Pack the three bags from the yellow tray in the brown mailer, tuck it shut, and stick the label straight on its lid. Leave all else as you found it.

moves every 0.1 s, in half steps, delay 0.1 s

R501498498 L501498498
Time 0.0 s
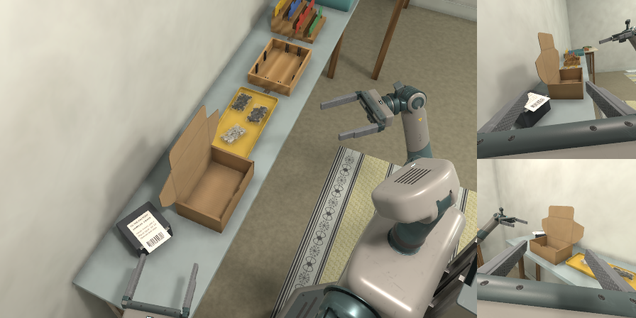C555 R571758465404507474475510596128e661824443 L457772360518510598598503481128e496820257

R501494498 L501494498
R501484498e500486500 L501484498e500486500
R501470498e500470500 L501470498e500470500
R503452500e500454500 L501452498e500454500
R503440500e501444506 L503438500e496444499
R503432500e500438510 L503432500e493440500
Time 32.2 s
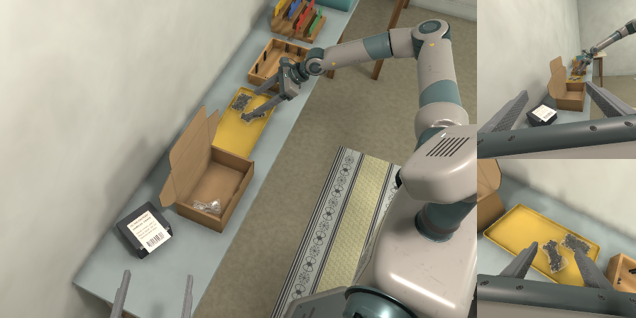C555 R518791515431572502502500600082e640708495 L457737338508510599600503492128e507785238

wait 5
R500496497
hold
hold
hold
R494522498e483500504
R489544498501498499500
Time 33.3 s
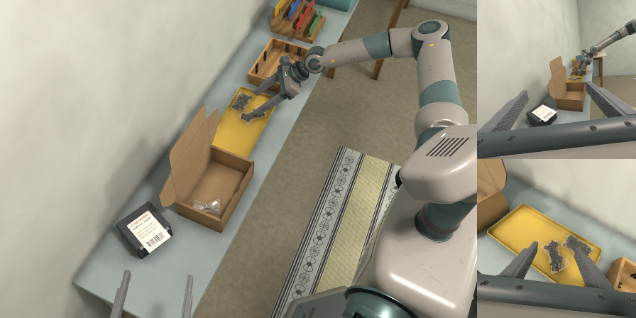C555 R518791514430572498497500600082e640708495 L457737338508510599600503492128e507785238

R486562498
R487564499
R487558499
R490548499
R494532498
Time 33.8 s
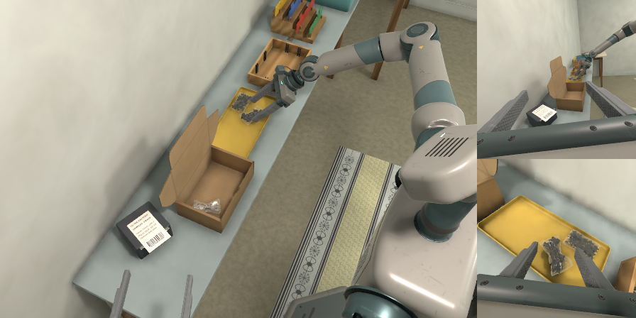C555 R515802514431572497496500600082e633711496 L457737338508510599600503492128e507785238

hold
hold
hold
hold
R501496499500500500460
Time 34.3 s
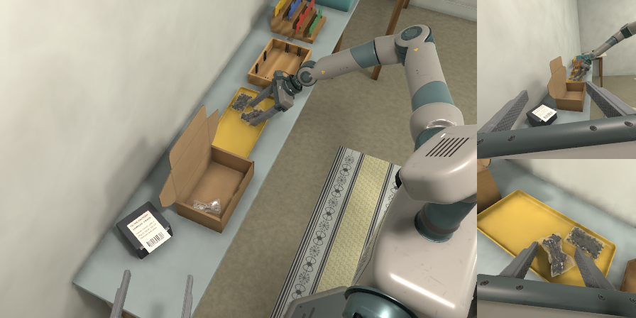C555 R514806514431572497496500600082e631713496 L457737338508510599600503492128e507785238

R501496499500500500460
R501496499500500500460
R501498499500500500490
R501498499500500500490
R501498499500500500490
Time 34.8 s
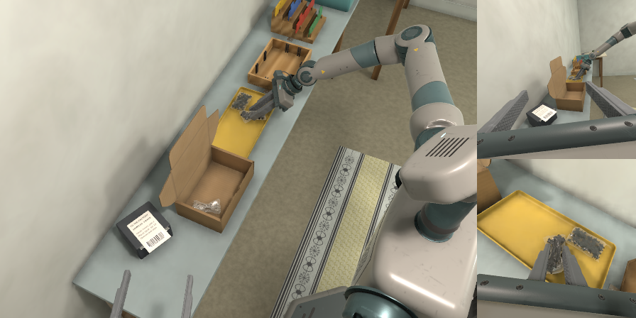C555 R514806514431572497496500600032e631713496 L457737338508510599600503492128e507785238

R500498497500500500490
hold
hold
hold
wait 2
R501496499501500501497
